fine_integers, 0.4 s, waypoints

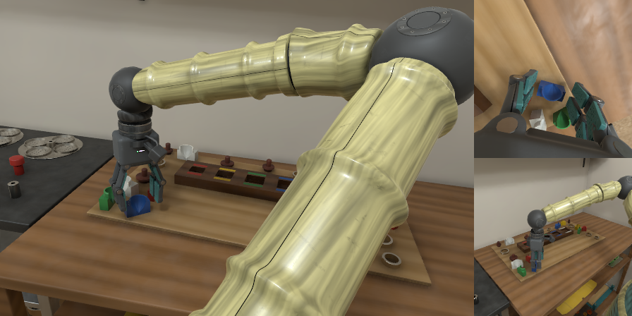R 606 -20 63, 0 1 -100, -68 73 1, 65. Base. Camera 15 -314 461, 90 13 -42, 18 -98 7
60555,-2032,6259,-11459,29248,96,6530,0,0,0

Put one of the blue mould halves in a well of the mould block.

60545,-2032,4602,-11587,29198,102,6531,-1,0,-1
